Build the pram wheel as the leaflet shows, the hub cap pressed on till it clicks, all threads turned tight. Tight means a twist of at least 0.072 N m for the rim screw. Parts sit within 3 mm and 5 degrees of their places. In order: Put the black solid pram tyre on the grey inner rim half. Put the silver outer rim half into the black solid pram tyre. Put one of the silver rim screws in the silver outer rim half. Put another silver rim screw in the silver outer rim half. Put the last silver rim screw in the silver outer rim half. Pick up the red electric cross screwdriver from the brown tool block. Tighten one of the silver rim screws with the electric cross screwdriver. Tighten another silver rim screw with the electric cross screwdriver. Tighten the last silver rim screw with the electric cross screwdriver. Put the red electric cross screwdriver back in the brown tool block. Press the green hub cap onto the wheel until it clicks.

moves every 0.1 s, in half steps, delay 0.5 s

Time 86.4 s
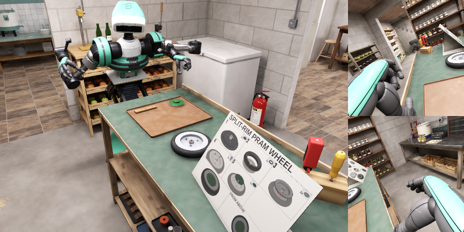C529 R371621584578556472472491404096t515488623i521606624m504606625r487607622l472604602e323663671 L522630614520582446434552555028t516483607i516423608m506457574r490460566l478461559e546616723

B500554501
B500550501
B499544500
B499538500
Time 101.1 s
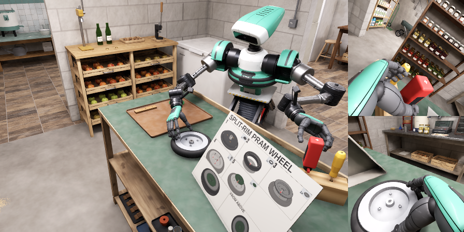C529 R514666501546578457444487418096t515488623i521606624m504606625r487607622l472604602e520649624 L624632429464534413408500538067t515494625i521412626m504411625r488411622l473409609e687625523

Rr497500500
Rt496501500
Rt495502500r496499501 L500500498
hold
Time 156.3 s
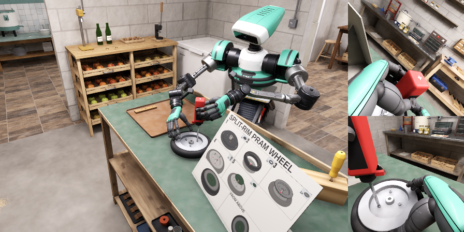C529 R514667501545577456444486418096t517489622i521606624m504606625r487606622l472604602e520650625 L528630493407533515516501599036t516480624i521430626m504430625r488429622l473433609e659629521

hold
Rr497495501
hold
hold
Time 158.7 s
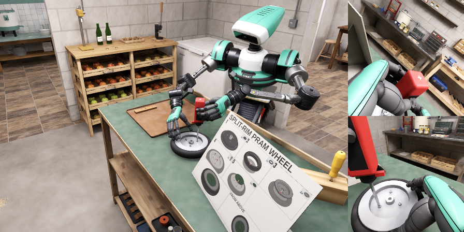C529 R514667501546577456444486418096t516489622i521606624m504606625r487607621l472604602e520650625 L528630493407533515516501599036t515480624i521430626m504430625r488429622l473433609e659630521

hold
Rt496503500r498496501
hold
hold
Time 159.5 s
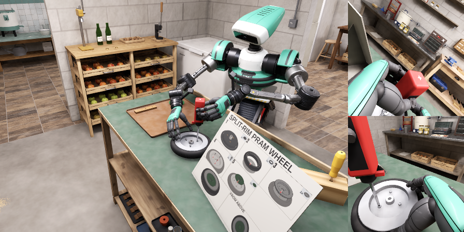C529 R514667501545577456444486418096t516489622i521606624m504606625r488607622l472604602e520650625 L528631493407533515516501599036t515480624i521430626m504430625r488429622l473433609e659630521

Rr497496501 L498512496500500498500
hold
hold
hold
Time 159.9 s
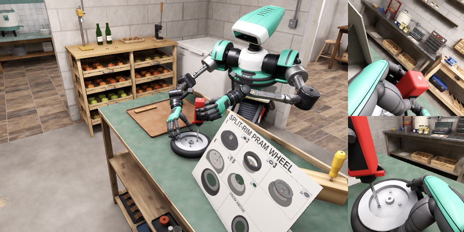C529 R514667501545577456444486418096t516489622i521606624m504606625r488607622l472604602e520650625 L528631493407533515516501599036t515480624i521430626m505430625r488429622l473432609e659630521

Rr497496501
hold
hold
hold
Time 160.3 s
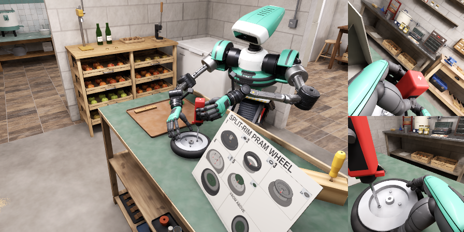C529 R514667501545577456444486418096t516489622i521606624m504606625r488607622l472604602e520650625 L528631493407533515516501599036t515480624i521430626m505430625r488429622l473432609e659630521

Rr497496501
hold
hold
hold
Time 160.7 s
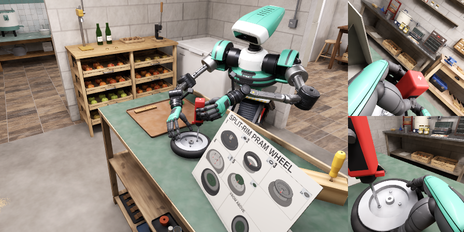C529 R514667501545577456444486418096t516489622i521606624m504606625r488607621l472604602e520650625 L528631493407533515516501599036t515480624i521430626m505430625r488429622l473432609e659630521

Lr500506498l499501500
hold
hold
hold
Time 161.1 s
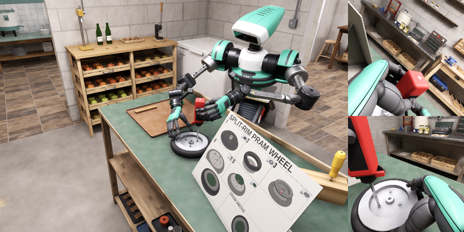C529 R514667501545577456444486418096t516489622i521606624m504606625r488607621l472604602e520650625 L528631493407533515516501599036t515480624i521430626m505430625r488429622l473432609e659630521

hold
Lr500505499l501502500
hold
hold
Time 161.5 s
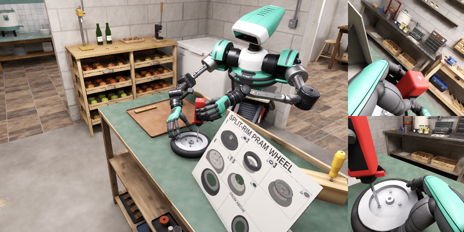C529 R514667501545577456444486418096t516489622i521606624m504606625r488607621l472604602e520650625 L528631493407533515516501599036t515481624i521430626m505430625r488430621l472433609e659630521

hold
hold
hold
hold
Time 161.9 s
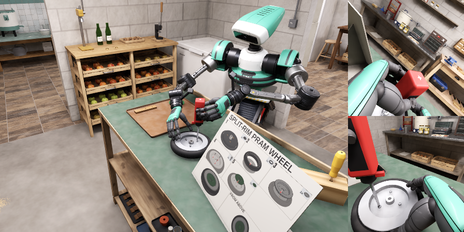C529 R514667501545577456444486418096t516489622i521606624m504606625r488607621l472604602e520650625 L528631493407533515516501599036t515480624i521430626m505430625r488429622l473433609e659630521

hold
Rr497496502
hold
hold
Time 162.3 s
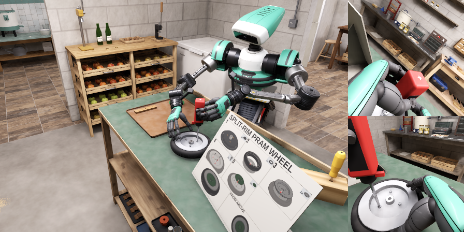C529 R514667501545577456444486418096t516489622i521606624m504606625r488607621l472604602e520650625 L528631493407534515516501599036t515481624i521430626m505430625r488429622l473433609e659630521

hold
hold
hold
hold
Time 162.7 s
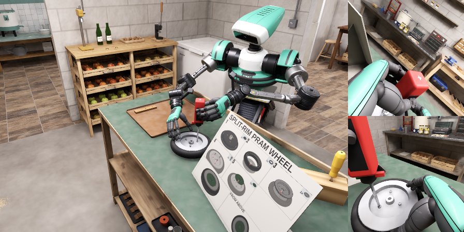C529 R514667501545577456444486418096t516489622i521606624m504606625r488607622l472604602e520650625 L528631493407534515516501599036t515481624i521430626m505430625r488429622l473433609e659630521

hold
Rr496497501
hold
hold
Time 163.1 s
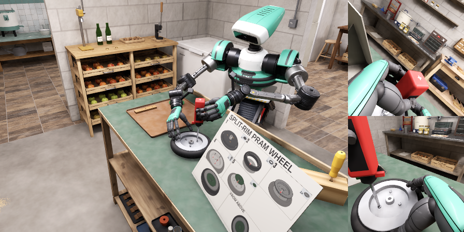C529 R514667501545577456444486418096t516489622i521606624m504606625r488607622l472604602e520650625 L528631493407534515516501599036t515480624i521430626m505430625r488429622l473433609e659630521

Rr497497500
hold
L496510498
hold
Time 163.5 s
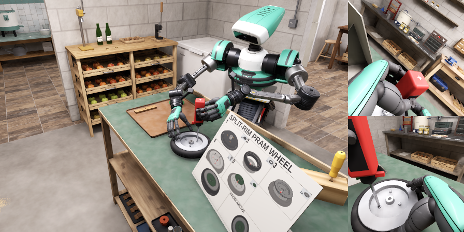C529 R514667501545577456444486418096t516489622i521606624m504606625r487607622l472604602e520650625 L528631493407534515516501599036t515481624i521430626m505430625r488429622l473433609e659630521

hold
L498510498
hold
Rr497496502
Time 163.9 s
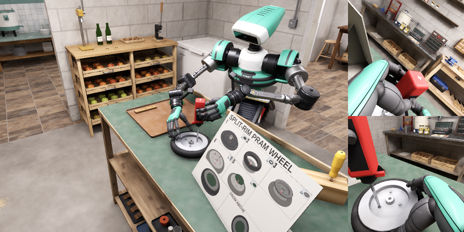C529 R514667501546577456445486418096t516489622i521606624m504606625r487607621l472604602e520650625 L528631493407534514516501599036t515481624i521430626m505430625r488430622l473433609e659630521

hold
hold
hold
hold
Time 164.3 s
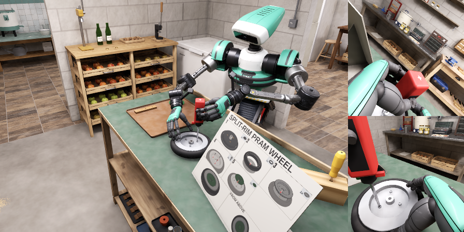C529 R514667501546577456445486418096t516489622i521606624m504606625r487607621l472604602e520650625 L528631493407534514515501599036t516481624i521430625m505430625r488430622l473433609e659630522

Lt498459484
hold
hold
hold
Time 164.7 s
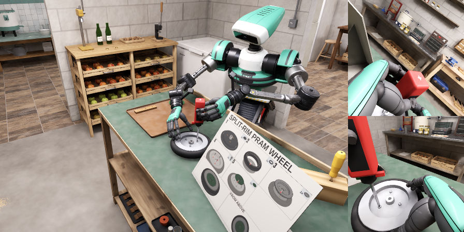C529 R514667501545577456444486418096t516489622i521606624m504606625r487607622l472604602e520650625 L528631492407534514515501599036t516481624i521430625m505430625r488430621l473433609e659630522

Rr498497501
hold
hold
hold
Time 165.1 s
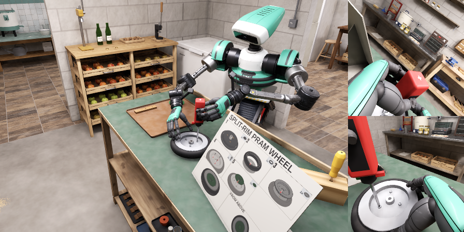C529 R514667501545577456444486418096t516489622i521606624m504606625r487607622l472604602e520650625 L528631492407534514515501599036t516481624i521430625m505430625r488430621l473434609e659630522

L496508498
L496504500502500500500
L498502500502496500500
L498502500500492500500
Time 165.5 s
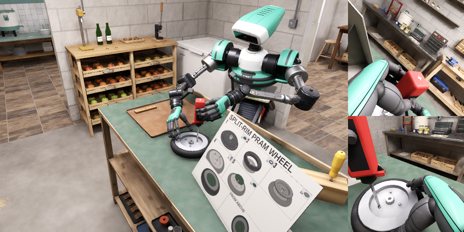C529 R514667501545577456444486418096t516489622i521606624m504606625r488607622l472604602e520650625 L528631492407534514515501599036t516481624i521430625m505430625r488430621l473434609e659630522

L498500498500492500500e496498500
L498496500500494500500
L498488498
L496480498
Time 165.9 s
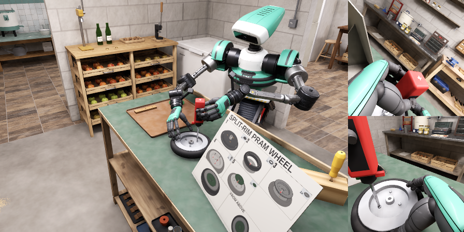C529 R514667501545577456444486418096t516489622i521606624m504606625r488607622l472604602e520650625 L528631493407534512513500599036t515481624i521430625m505430625r488430622l472433609e658630522

L492470500
Rr497496501 L486466504500504500500
Rt498500501r496495501 L468482507500508498500
Rt499501501 L448494507500510500500
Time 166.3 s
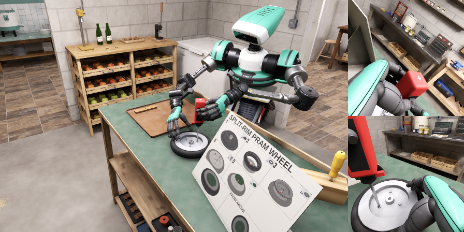C529 R514667501545577456444486418096t517489622i521606624m504606625r488607622l472604602e520650625 L528631492406534507508500600036t514481624i521430625m504430625r488429622l472433609e657630522

Rt500502501r497494501 L442502509500510500500
Rr497494502 L448500509500508500500e456488509
Rt499501500r497494502 L470500505t503459485i500521493m500513495e474488504
Rt499501500r497493502
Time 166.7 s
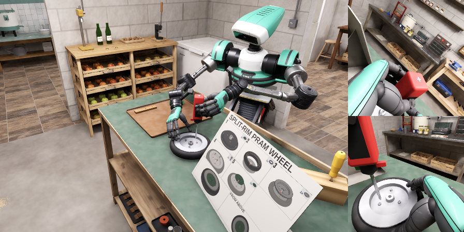C529 R514668501545577455444485418096t514491622i521606624m504606625r488609621l472604602e520650625 L525625493406534510510500599036t512481624i521431625m504429626r488429622l472432609e654627522

L500502498500500500500
Rr496492502
hold
Rt500501500
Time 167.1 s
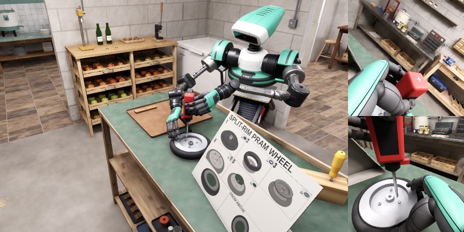C529 R513668501545577456445485418096t515491623i521606624m504606625r488608621l472604602e520650625 L515625495407534515516501599036t512481624i521431625m504430625r488429622l472432609e645625523

hold
Rr497492503 L500498500t504459485i499520494
Rr497491503
L500498500
hold
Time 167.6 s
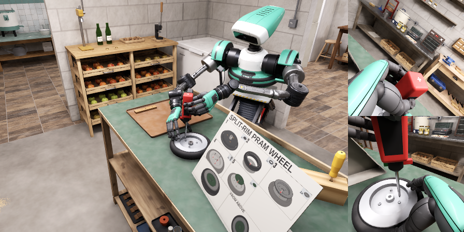C529 R513668501545577455445485418096t515491623i521606624m504606625r488608621l472604602e520650625 L515625495407534515516501599036t513481624i522431625m504430625r488429622l472432609e645625523

L500500500
hold
Rr496490502
hold
Rt500501500 Lt504459484
hold
Rr496490503
hold
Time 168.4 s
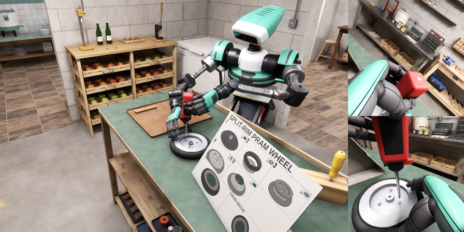C529 R513668501545577455445485418096t515491622i521606624m504606625r488608621l472604602e520650625 L515625495407534515516501599036t514481624i522431625m504430625r488429622l472432609e645625523

hold
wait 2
Rr497489503
Lt504459485i499521493
hold
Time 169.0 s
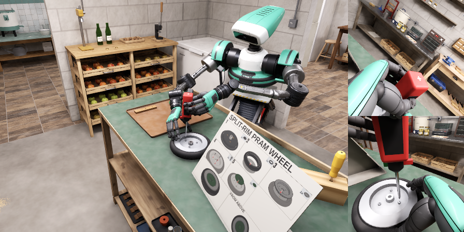C529 R513667501545577455445484418096t515491622i521606624m504606625r487607622l472604602e520650625 L515625495407534515516501599036t514481624i522430625m504430625r488429622l472432609e645625523

hold
hold
hold
hold
Rr497489502
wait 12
Rr497489503
hold
hold
hold
hold
hold
hold
hold
hold
hold
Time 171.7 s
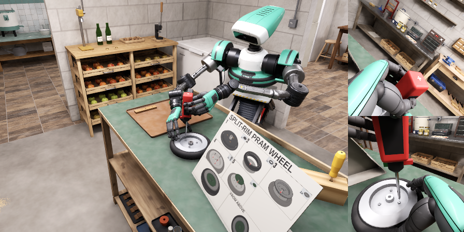C529 R513667501545577455445484418096t516491622i521606624m504606625r488607622l472604602e520650625 L515625495407534515516501599036t515481624i522430625m504430625r488429622l472433609e645625523

hold
hold
Lt505459484r501506498
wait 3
Rr496488502
hold
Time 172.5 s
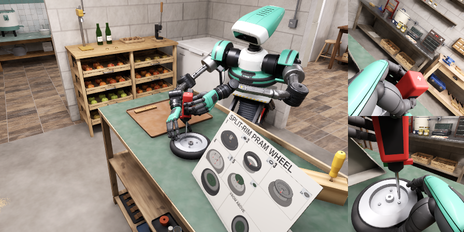C529 R513667501545577455445484418096t516491622i521606624m504606625r488607622l472604602e520650625 L515625495407534515516501599036t515481624i522430625m504430625r488429622l472433609e645625523

hold
Lt502459485r500505499
hold
Rr497489503
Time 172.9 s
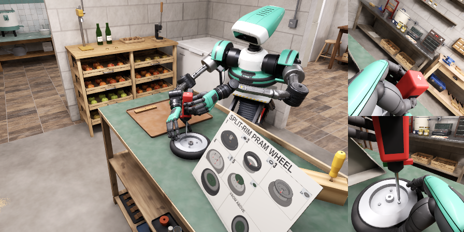C529 R513667501545577455445484418096t516491622i521606624m504606625r487606621l472604602e520650625 L515625495407534515516501599036t516481624i522430625m504430625r488430621l473433609e645625523

Rr497490503
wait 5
Rr496491502
hold
hold
hold
Lt501459485
Rr497491502
hold
hold
Rr497492502
hold
hold
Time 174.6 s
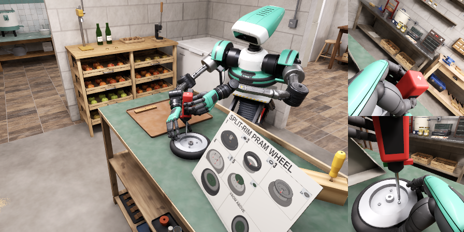C529 R513667501545577455445484418096t516491622i521606624m504606625r487606622l472604602e520650625 L515625495407534515516501599036t516481624i522430625m504430625r488430621l473433609e645625523

hold
hold
Rr496492502
hold
hold
hold
Rr496493502
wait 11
Rr496493502
hold
hold
hold
hold
hold
Rr496494502
hold
L500500498
L500504492
L500510486
L500514486
L500512492t501459485l502502500
L498508496
hold
hold
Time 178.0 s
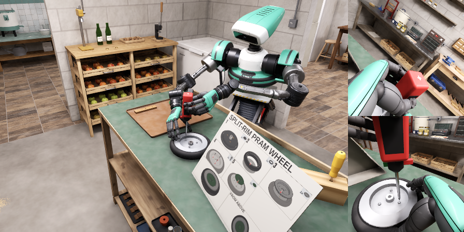C529 R514667501545577455445484418096t516491622i521606624m504606625r488607622l472604602e520650625 L515626494407534515516501599036t515481624i522430625m504430625r488430622l473433609e645626523

hold
Ll501501499
hold
hold
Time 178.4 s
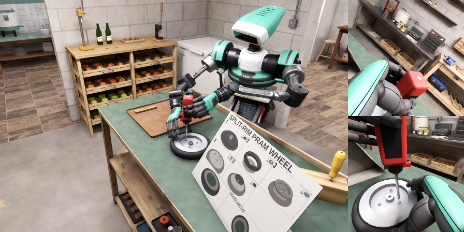C529 R513667501545577455444484418096t516491622i521606624m504606625r488607622l472604602e520650625 L515628493407534515516501599036t515481624i522430625m504430625r488430622l473433610e645626524

hold
hold
hold
Li498521493l501500500
hold
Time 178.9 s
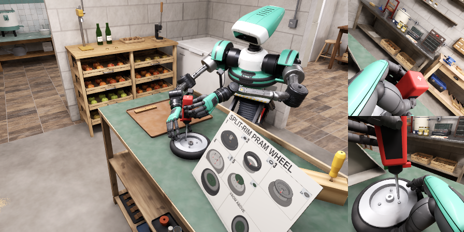C529 R513667501545577455445484418096t516491622i521606624m504606625r488607622l472604602e520650625 L515628493407534515516501599036t515481624i522430625m504430625r488430622l473433609e645626524

hold
hold
hold
Rr496494501
hold
hold
Lm501513495l500501500
hold
hold
Rr496494502
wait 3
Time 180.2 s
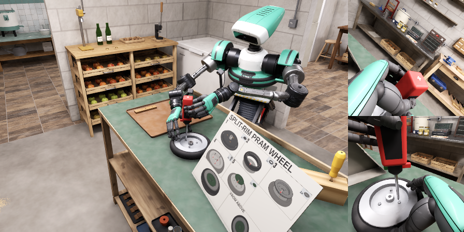C529 R514667501545577455445484418096t516491622i521606624m504606625r488607621l472604602e520650625 L515628493407534515516501599036t514481624i519430625m504430625r488430622l472432609e645626524

hold
hold
Rr496494502
hold
hold
hold
hold
hold
Rr496493502
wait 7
Rr495494503
hold
hold
hold
Rr496494501
hold
hold
Rr496494501
hold
hold
hold
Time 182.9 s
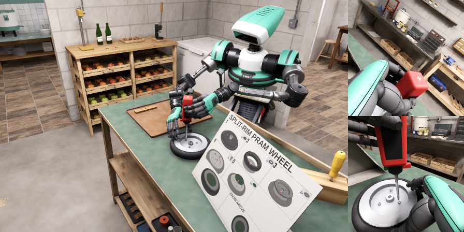C529 R514667501544577455445484418096t515491622i521606624m504606625r487607622l472604602e520650625 L515628493407534515516501599036t514481624i519430625m504430625r488430622l472432609e645626524

hold
hold
Li501521494l500501500
hold
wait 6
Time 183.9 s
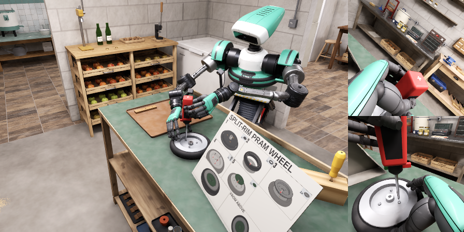C529 R514667501545577455445484418096t515491622i521606624m504606625r487607621l472604602e520650625 L515628493407534515516501599036t514481624i521430625m504430625r488429622l472432609e645626524

hold
hold
Rt500501501
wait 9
Lt503459485l501502500
hold
hold
hold
Rr497495502
hold
hold
hold
hold
hold
hold
hold
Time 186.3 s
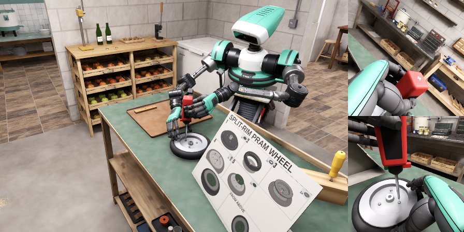C529 R513667501545577455445485418096t516491623i521606624m504606625r488607621l472604602e520650625 L515628493407534515516501599036t515481624i521430626m504430625r488429622l472433609e645626524

hold
hold
hold
Rr496495501
hold
hold
Rt500501500
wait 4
Rt500502501 L500502502
L500506502
L500508502
Rt500501500 L500508500t504459485r500505499
L500508500
L500510498
L500512498
Rr496494502 L500516498
